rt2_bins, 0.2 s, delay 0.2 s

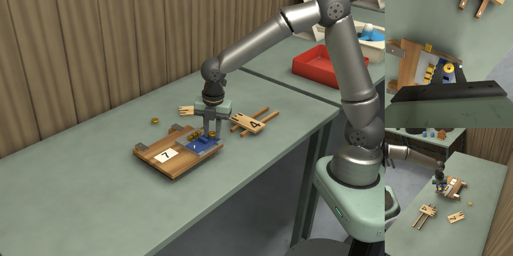R 471 -160 890, 0 0 -100, -88 48 0, 26. Base. Camera 764 920 1641, -17 -82 -55, -98 21 0

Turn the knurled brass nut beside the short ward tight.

0 128 128 129 128 128 128 168 128 128 128
